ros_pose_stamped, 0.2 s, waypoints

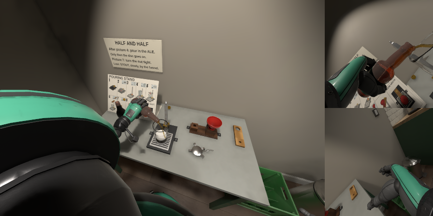R 421 -333 127, 66 67 -33, 71 -71 -1, 96, tips 15 -11 124, 21 104 125, 4 104 126, -12 105 122, -28 103 103. L 390 438 188, 79 26 -55, -60 15 -79, 49, tips 15 -14 124, 21 -76 125, 4 -80 125, -13 -81 122, -27 -82 109. Base. Head 37 41. Camera 90 52 635, 57 46 -68, 61 -79 -3
right_pose: {position: {x: 0.4208, y: -0.3330, z: 0.1271}, orientation: {x: -0.754, y: -0.312, z: -0.533, w: 0.224}}
right_gripper: {position: 0.0960}
right_thumb: {thumb_x: 0.0151, thumb_y: -0.0106, thumb_z: 0.1235}
right_index: {index_x: 0.0208, index_y: 0.1037, index_z: 0.1246}
right_middle: {middle_x: 0.0041, middle_y: 0.1039, middle_z: 0.1258}
right_ring: {ring_x: -0.0125, ring_y: 0.1051, ring_z: 0.1218}
right_little: {little_x: -0.0282, little_y: 0.1028, little_z: 0.1032}
left_pose: {position: {x: 0.3904, y: 0.4378, z: 0.1876}, orientation: {x: -0.617, y: 0.627, z: -0.209, w: 0.427}}
left_gripper: {position: 0.0488}
left_thumb: {thumb_x: 0.0148, thumb_y: -0.0142, thumb_z: 0.1240}
left_index: {index_x: 0.0209, index_y: -0.0765, index_z: 0.1253}
left_middle: {middle_x: 0.0044, middle_y: -0.0796, middle_z: 0.1252}
left_ring: {ring_x: -0.0125, ring_y: -0.0808, ring_z: 0.1216}
left_little: {little_x: -0.0270, little_y: -0.0824, little_z: 0.1094}
base: {forward: 0.0000, left: 0.0000, turn_left: 0.000}
head: {pan: 0.652, tilt: 0.714}

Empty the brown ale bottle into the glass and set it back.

right_pose: {position: {x: 0.4215, y: -0.3338, z: 0.1274}, orientation: {x: -0.755, y: -0.313, z: -0.532, w: 0.221}}
right_gripper: {position: 0.0953}
right_thumb: {thumb_x: 0.0153, thumb_y: -0.0109, thumb_z: 0.1233}
right_index: {index_x: 0.0207, index_y: 0.1037, index_z: 0.1246}
right_middle: {middle_x: 0.0041, middle_y: 0.1041, middle_z: 0.1258}
right_ring: {ring_x: -0.0124, ring_y: 0.1047, ring_z: 0.1218}
right_little: {little_x: -0.0280, little_y: 0.1032, little_z: 0.1032}
left_pose: {position: {x: 0.3904, y: 0.4378, z: 0.1896}, orientation: {x: -0.617, y: 0.627, z: -0.208, w: 0.428}}
left_gripper: {position: 0.0338}
left_thumb: {thumb_x: 0.0156, thumb_y: -0.0503, thumb_z: 0.1150}
left_index: {index_x: 0.0201, index_y: -0.0560, index_z: 0.1211}
left_middle: {middle_x: 0.0047, middle_y: -0.0668, middle_z: 0.1218}
left_ring: {ring_x: -0.0127, ring_y: -0.0748, ring_z: 0.1201}
left_little: {little_x: -0.0271, little_y: -0.0827, little_z: 0.1094}
base: {forward: 0.0002, left: 0.0001, turn_left: 0.001}
head: {pan: 0.648, tilt: 0.714}
